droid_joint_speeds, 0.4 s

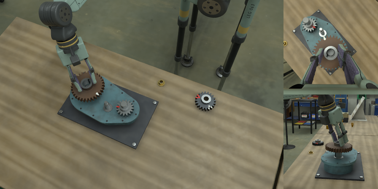R joints 89 108 -83 86 125 -81 133, 690 -307 143, 28 29 -91, 72 -69 0, 41. Torso joints 599. Camera 1023 90 939, -40 -22 -89, -39 92 -6

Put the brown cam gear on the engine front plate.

[0.00, -0.03, -0.02, 0.02, -0.03, 0.03, 0.00, 0.74, 0.000]
